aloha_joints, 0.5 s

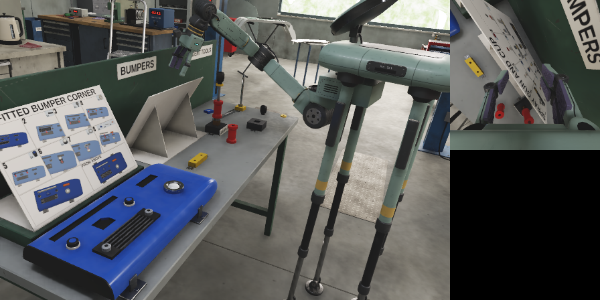R joints 7 118 -66 72 -83 102 0, 715 340 329, 30 21 -93, 91 -34 22, 62. Torso joints 593. Base. Camera -245 1411 626, 50 -76 -41, -81 -58 9
[0.115, 2.053, -1.152, 1.254, -1.441, 1.788, 0.007, 0.52, 0.593, 0.000, 0.000, 0.000]

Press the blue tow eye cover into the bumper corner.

[0.113, 2.053, -1.153, 1.254, -1.441, 1.788, 0.008, 0.52, 0.593, 0.034, -0.039, -0.143]
